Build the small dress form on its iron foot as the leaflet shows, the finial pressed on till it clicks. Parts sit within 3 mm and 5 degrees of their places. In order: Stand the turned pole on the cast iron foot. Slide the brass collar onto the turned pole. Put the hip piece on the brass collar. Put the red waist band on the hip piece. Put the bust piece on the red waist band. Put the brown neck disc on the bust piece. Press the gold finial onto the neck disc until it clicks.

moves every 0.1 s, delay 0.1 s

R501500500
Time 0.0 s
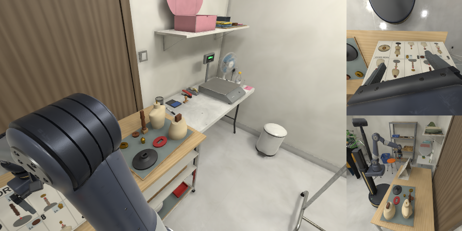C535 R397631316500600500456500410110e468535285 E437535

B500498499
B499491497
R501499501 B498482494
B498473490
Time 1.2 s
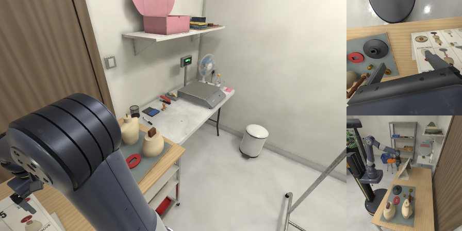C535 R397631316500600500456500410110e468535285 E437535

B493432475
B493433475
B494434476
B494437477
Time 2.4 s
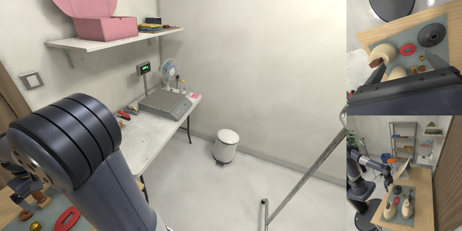C535 R397630316500600500456500410110e467535284 E437535

hold
hold
hold
hold
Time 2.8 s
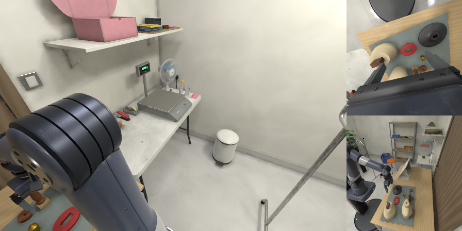C535 R397630316500600500456500410110e468535285 E437535

E507501
E528505
E558510
E591515
E620519
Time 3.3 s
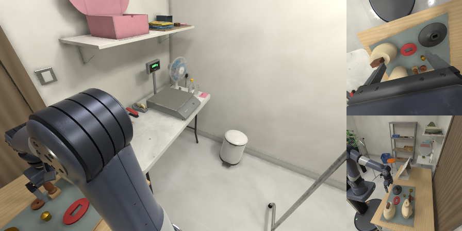C536 R407630326500600500447500415110e474535288 E443536

E640523
E648524
E643523
E627521
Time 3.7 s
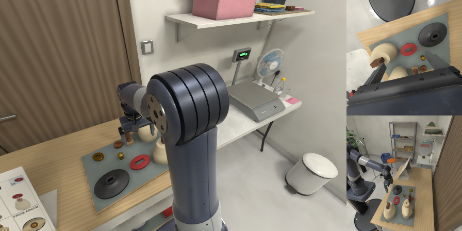C542 R473628362500600500410500456110e510533294 E475541

E601517
E566511
hold
hold
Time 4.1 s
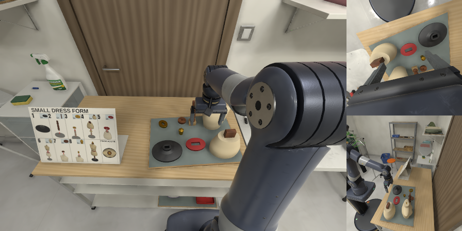C546 R538626360500600500400500502110e540531283 E502546

hold
hold
hold
hold
R500500501500500500490
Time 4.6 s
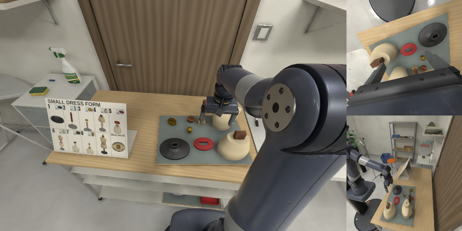C547 R544626358500600500400500507110e542531281 E505546

R500500510
R500500522500499500475
R500501536
R500501546500498500467
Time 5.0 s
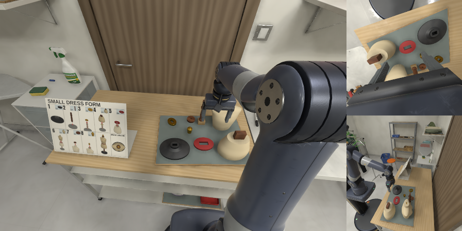C547 R544626365500600500400500506087e542532286 E505546

R501502551500498500500
R501503553501498500475
R500504554501497500500
R499505553501497501500
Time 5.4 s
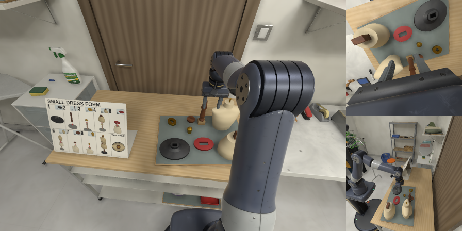C547 R544628387500600500400501503051e542541304 E505546

R500508552501498501500
R500511548500498500500
R500513536
R500513522501499500500
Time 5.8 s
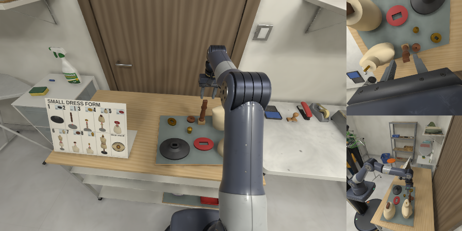C547 R543632409500600499400500500048e543558323 E505546

R500507509
R500502503501499500500
hold
hold
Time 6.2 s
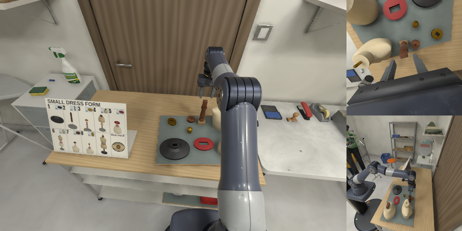C547 R543635413500600500400500499048e543565329 E505546

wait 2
R501498498
hold
R501498498
hold
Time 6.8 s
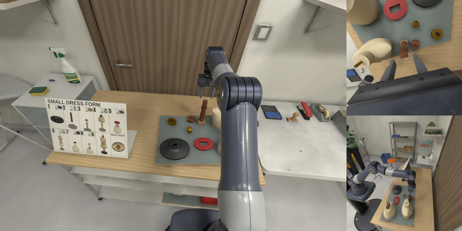C547 R543635413500600500400500499048e543564329 E505546

hold
hold
R500509498500501500500
R500519498
R500526498
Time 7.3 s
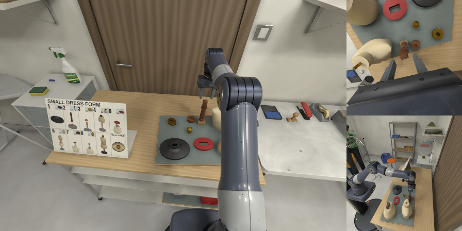C547 R543639413500600500400500499048e543565329 E505546

R500528499
R501523499
R501516499
R501508499
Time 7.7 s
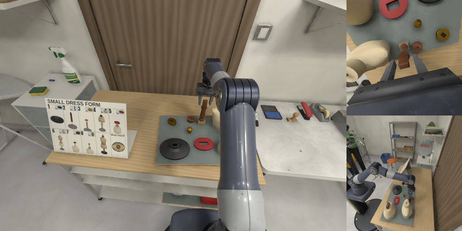C547 R543649413500600500400500499048e543567331 E505546

hold
hold
R500499499501500500460
R500499499501500500460
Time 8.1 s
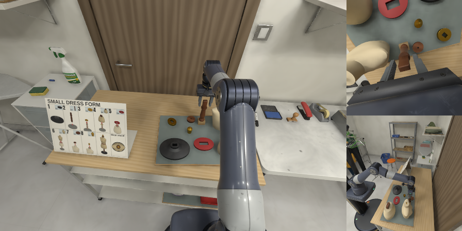C547 R543650413500600500400500499048e543567331 E505546

R500499499500500500460
R500499499500500500465
hold
hold
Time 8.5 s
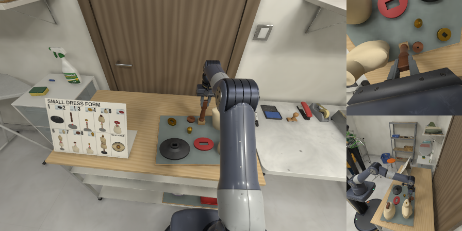C547 R543650413500600500400500499023e543567331 E505546

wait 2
R501490499
R501481499
R501474499
R499472497
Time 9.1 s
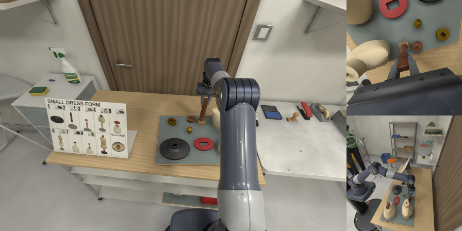C547 R543646413500600500400500499023e543566330 E505546

R492471490
R484474481
R476479471
R470484464
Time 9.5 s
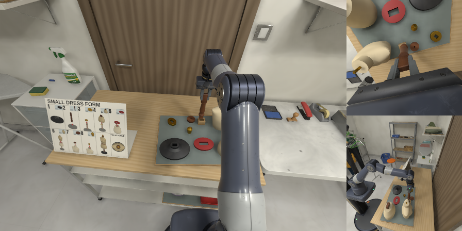C547 R538634407500600501400500499023e540556322 E505546

R465487461
R465489460
R466492459
R467495459
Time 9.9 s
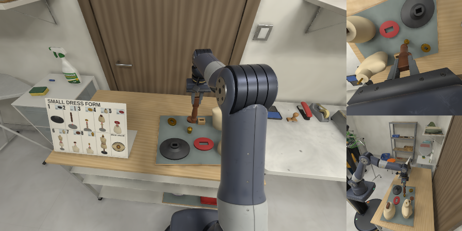C547 R523629390500600501400500499023e534544307 E505546

R467500460
R466504460
R467509463
R471512467499499501500
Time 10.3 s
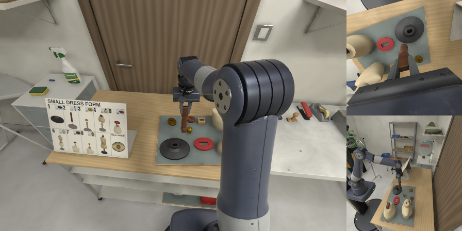C547 R510629375500600501400500499023e531538298 E505546

R480514476
R489514486
R495508494500500500500
R500502498
